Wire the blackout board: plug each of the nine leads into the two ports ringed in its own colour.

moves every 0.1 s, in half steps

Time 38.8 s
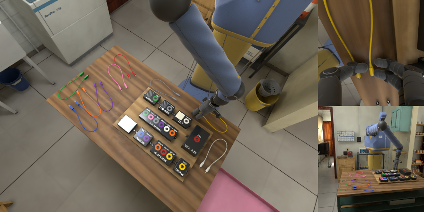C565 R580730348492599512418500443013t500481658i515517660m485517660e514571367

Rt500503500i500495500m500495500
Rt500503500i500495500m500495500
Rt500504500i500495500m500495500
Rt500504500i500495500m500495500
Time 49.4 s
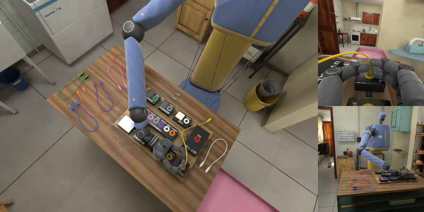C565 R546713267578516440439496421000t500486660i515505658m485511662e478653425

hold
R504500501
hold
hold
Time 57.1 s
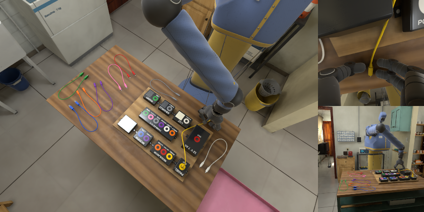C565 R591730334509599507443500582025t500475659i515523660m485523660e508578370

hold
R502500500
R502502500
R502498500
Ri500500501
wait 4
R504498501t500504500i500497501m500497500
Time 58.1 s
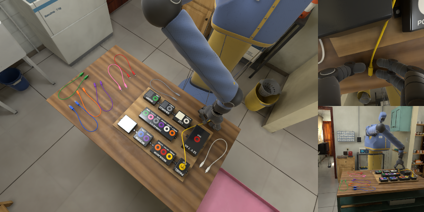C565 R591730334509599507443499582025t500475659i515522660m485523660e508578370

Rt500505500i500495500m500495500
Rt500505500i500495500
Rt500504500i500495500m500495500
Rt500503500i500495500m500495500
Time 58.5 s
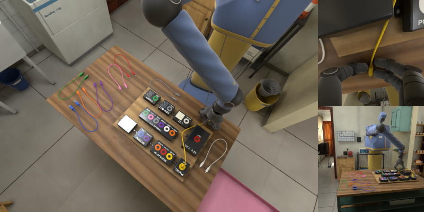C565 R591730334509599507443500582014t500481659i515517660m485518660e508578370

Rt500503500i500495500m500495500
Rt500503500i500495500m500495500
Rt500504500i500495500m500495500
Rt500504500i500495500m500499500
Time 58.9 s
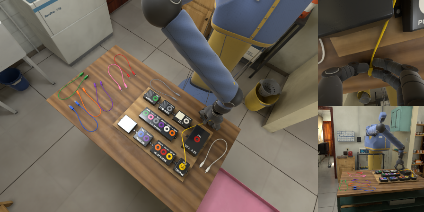C565 R591730334509599507443500582005t500484659i515512660m485512661e508578370

R502500500t500499499i500495500m500501500
R502502500i500494499
Rt500507496i500495497m500494497
Rt500515492i500491494m500488494
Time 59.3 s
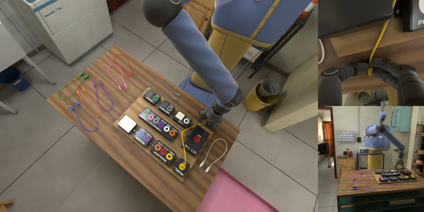C565 R591731334509599507443500582004t500484658i515508660m485513660e508578370

R504502501t500521488i500487491m500483491
Rm500484491
hold
hold
R502502502m500484491
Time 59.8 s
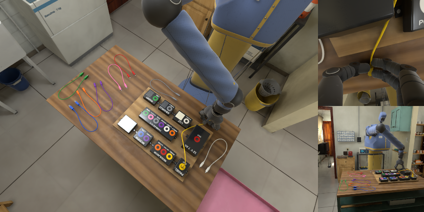C565 R591731334509599507443500582001t500487658i515509659m485512660e508578370

hold
hold
R504490501
R504474501
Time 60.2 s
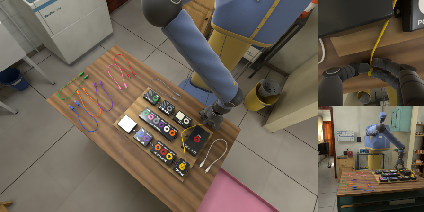C565 R591730334509599507443499582001t500486658i515509659m485512660e508578370

R502444502498502500500
R502420502496506497500
R498402500498526489500e448454546
R493400496502548480500e416470571
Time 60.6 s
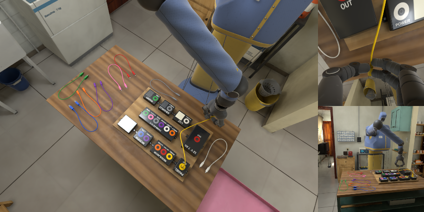C565 R591712334515599504454504589001t500487658i515509660m485512660e502569376

R482412490508568473500e398500587
R473430484515582468500e395528595
R462456478521590466500e396554599
R455474472526592462500e404568601
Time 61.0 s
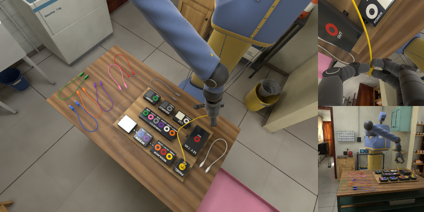C565 R584699330537593498513496599001t500487658i515509660m485512660e481572395

R447490469530594461500
R444496466532592462500
R442498466537588461500
R440500465539586459500e448584587
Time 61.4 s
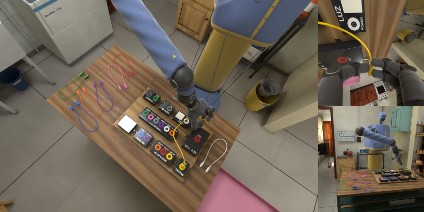C565 R574698323556583490561468572001t500487658i515509660m485512660e466588415

R438500465544584456500e458578587
R438500465544582454500e464580585
R436498462546578452500e472576576
R434502462549576449500
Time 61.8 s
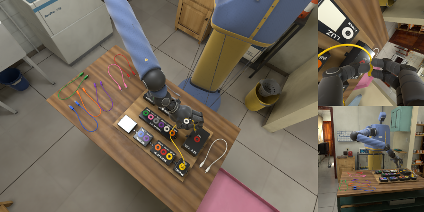C565 R559698313572565475568426504001t500487658i515509660m485512660e458604431

R433496460552572447500
R432498462552568445500
R433500460555566442500
R431500459555562440500e505578546
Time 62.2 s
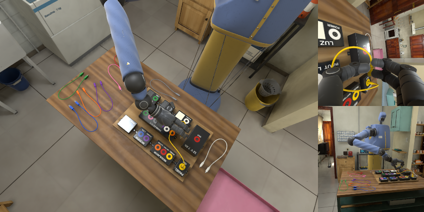C565 R544697304579547460522418447001t500487658i515509660m485512660e456620444

R429500457558556436500e511574535
R429500457557552432500e514574529
R429500457557548430500e521584525
R433500458555544432500e527586518
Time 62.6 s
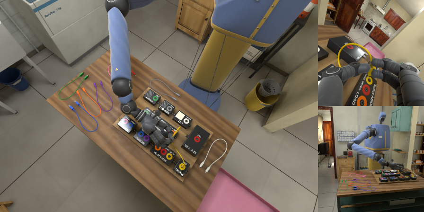C565 R528697295580528447464452420001t500487658i515509660m485511660e459635450

R451512459554536435500e532582502
R473524460548528443500e537576487
R502536460535518460500e539564471
R526542460519510479500e536548462
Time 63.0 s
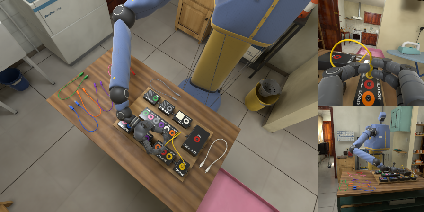C565 R523703286578517440440495420001t500487658i515509660m485511660e466649448

R542530466507504493500
R543514470t500517489i500486492m500485492
R533502480
R523498488t500514491i500488493m500487493
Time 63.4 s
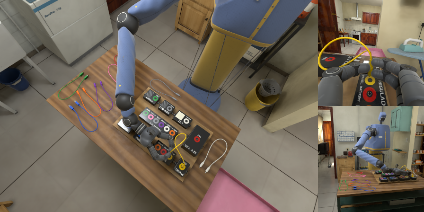C565 R530707280578517440439497421001t500487658i515509660m485511660e470654442

Rt500513492i500489494m500488494
hold
R502498500
hold
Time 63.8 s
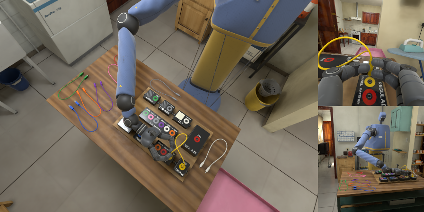C565 R530707280578517440439497421001t500486658i515509660m485511660e471654442

hold
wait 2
R500500502499500506500
R499504504497498514500
R499506504497498516500
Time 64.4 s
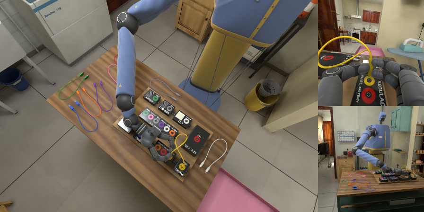C565 R530707280577520440440493420001t500486658i515509660m485511660e470653441

R502508502500498510500
R502508500
R504506499
R506508499500500502500
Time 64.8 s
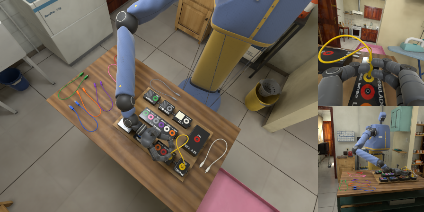C565 R530710280577523440441491420001t500486658i515509660m485511660e470652440

R506508499
R506506499
R504506499
R502508500
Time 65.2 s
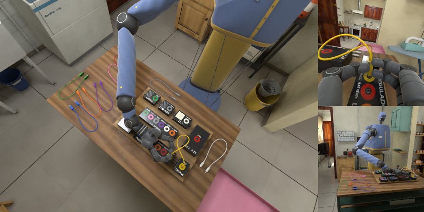C565 R530712279577524440441490420001t500486658i515509660m485511660e470653439

R502508502
R502496500t500515491i500487493m500487493
R502496502t500516490i500487492m500486492
hold
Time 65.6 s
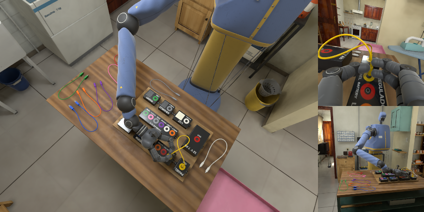C565 R530712279577524440441490420001t500486658i515509660m485511660e471653439

hold
hold
hold
Rt500515491i500488493m500487493
R504498503499500496500t500513492i500489494m500488493
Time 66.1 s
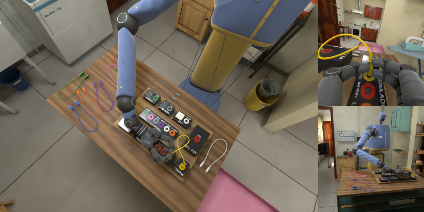C565 R530712279577524440441490420001t500487658i515509660m485511661e470653439

R504500503495500493500
R504504503t500514491i500488493m500487493
R504506503t500516490i500486492m500485492
R504508501t500518488i500485491m500484491
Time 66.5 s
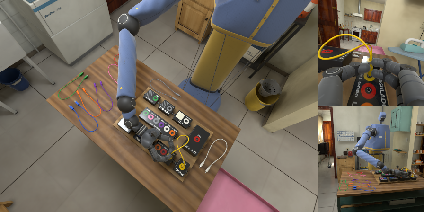C565 R530712280577520440441490420001t500487658i515509660m485512661e471655440

R504512501t500519488m500483490
R502514502i500484491
R502516502
R504518503
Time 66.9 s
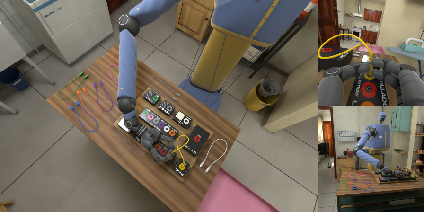C565 R530714279577520440441490420001t500487659i515509660m485512661e472656439

R504516501
R504520503
R504526503
R504530503
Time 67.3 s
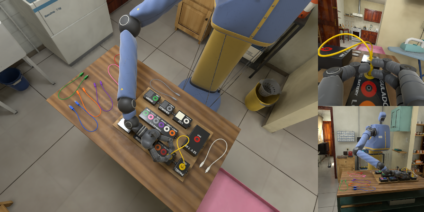C565 R530714279577519440441490420001t500487659i515510660m485511661e473656439

R504534503
R502500498500500500500
R502500502502500500500
hold
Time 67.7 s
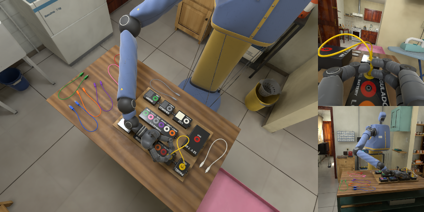C565 R530714279578520440441491420001t500487659i515509660m485511661e473656439

R504500503
hold
hold
R504496503
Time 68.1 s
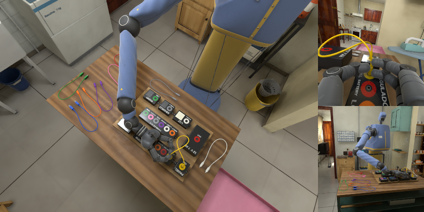C565 R530714279578520440441491420001t500487659i515509660m485511661e472656439

hold
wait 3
Rt500517489i500486492m500485491
R504500503t500506494i500497496m500495495
Rt500493500i500509499m500507498
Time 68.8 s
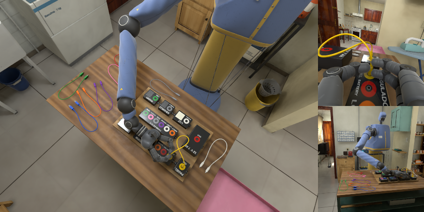C565 R530714279578520440441490420001t500487659i515510660m485511661e472656440

Rt500489501i500513500m500511499
R502500502t500488502i500513500m500512500
Rt500493500i500508500m500507501
Rt500498499i500503500
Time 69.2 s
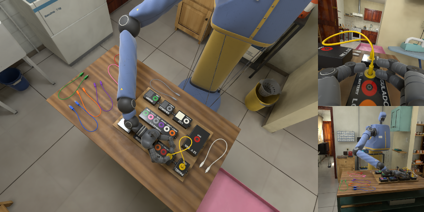C565 R530714280578520440441490420023t500476660i515522660m485522660e472656440

Ri500499500
Ri500499500
hold
R502498502
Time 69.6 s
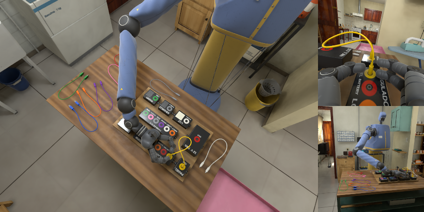C565 R530714280578520440441490420025t500476658i515523660m485523660e472656440

hold
R494498507
R485496515
R472492525
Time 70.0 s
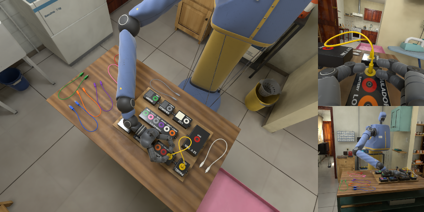C565 R528714281577520440441490420025t500476658i515523660m485523660e472656441

R465482532
R465460532494498509500
R477430524485494522500
R483412523477488534500e456422514
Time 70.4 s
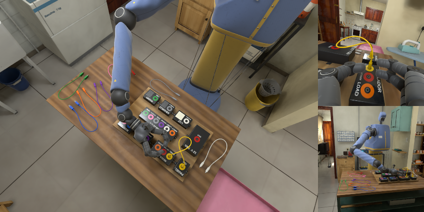C565 R522709286577522440442485420025t500476658i515523660m485523660e466650448

R487410532470482547500
R485430554470478555500
R477456583473476560500
R468480608478476559500
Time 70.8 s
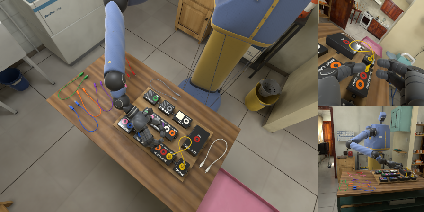C565 R517693298573539444468448421025t500476658i515523660m485523660e455629457

R462492625480474557500
R461496631483472556500e469418583
R461498633484470556500
R461498633485470554500
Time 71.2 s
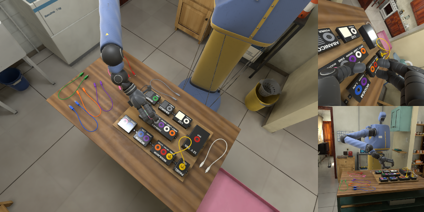C565 R509693322564557449503432427025t500476658i515523660m485523660e448612477

R461498631487470553500
R461498633488468551500
R461498631488468549500
R461500633490468547500
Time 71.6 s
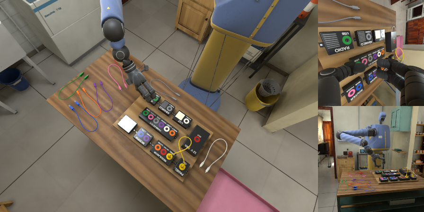C565 R499693353547575454548434442025t500476658i515523660m485523660e447602499

R461498631493468545500
R461498633493468544500
R461498633494470542500
R460498628494472540500
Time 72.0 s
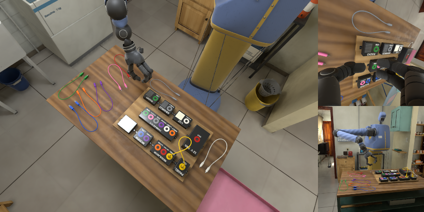C565 R491693378533584457575449458025t500476658i515523660m485523660e451594523

R460500628496472538500
R466504616499470536500
R472512598501468537500
R482532568505460536500
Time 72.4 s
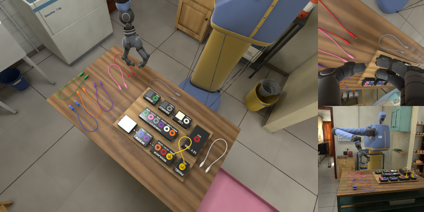C565 R481695406516590460595475481025t500476658i515523660m485523660e459588544

R490556537515452536500
R497578516524446531500
R500588502529448526500
R502576498527460520500
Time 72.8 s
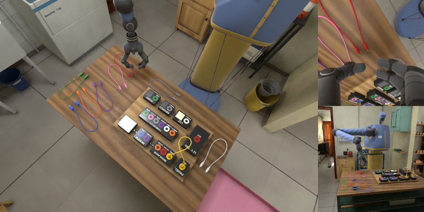C565 R479710412507597477599497516025t500476658i515523660m485523660e454593532

R504550499518478512500e479526432
R505524503509490506500e489506463
R504506503e497500485
Re499502494
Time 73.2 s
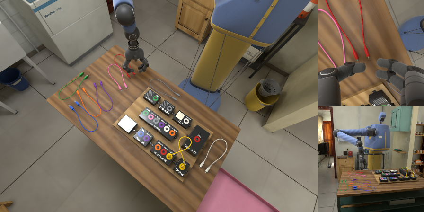C565 R479718412504599485596500527025t500476658i515523660m485523660e451596523

hold
hold
hold
hold
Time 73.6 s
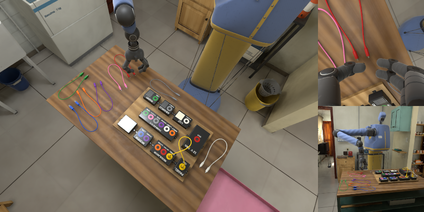C565 R479718412504599486596500527025t500476658i515523660m485523660e451596522

R497506505
R491516513
R484520519
R477520522500498500500
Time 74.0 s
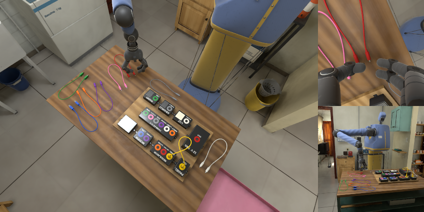C565 R478721413504599486596500527025t500476658i515523660m485523660e452596524

R480520520
R487520516
R494520509
R499518504
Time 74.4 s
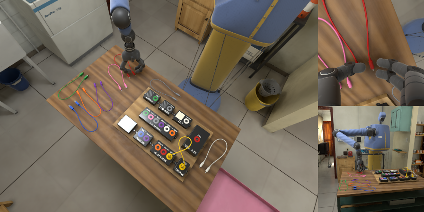C565 R473726417504599486596500528025t500476658i515523660m485523660e452596526

R502516500
R504512501
R504508501
R502504500
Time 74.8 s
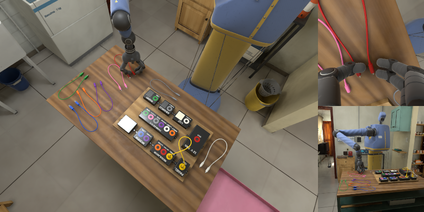C565 R473730417504599486596500528024t500476658i515523660m485523660e452597525

R502502500
Rt500500501
hold
hold
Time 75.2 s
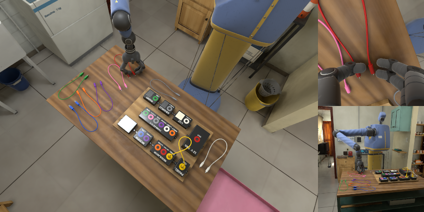C565 R473730417504599486596500528024t500477658i515523660m485523660e452597525

Rt500503501i500496500m500496500
Rt500504501m500495500
Ri500496500m500495500
Rt500503500i500496501m500495500
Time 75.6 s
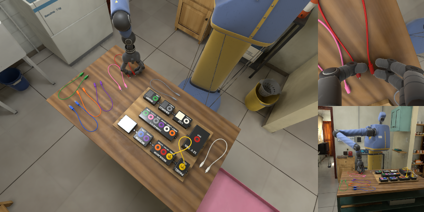C565 R473730417504599486596500528016t500480659i515519659m485519660e452597525

Rt500503500i500496501m500495500
Rt500503500i500496501m500495500
Rt500503500i500496501m500495500
Rt500504500i500496501m500495500
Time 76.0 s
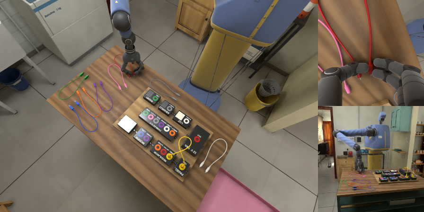C565 R473730417504599486596500528009t500483659i515515660m485514660e452597525

Rt500504500i500496501m500499500
R502500500t500499500i500495501m500501500
Ri500499500
Rt500503498i500498499m500496498
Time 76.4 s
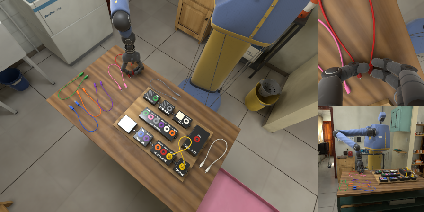C565 R473730417504599486596500528005t500484659i515510660m485513660e452597525

hold
hold
R504500501
hold
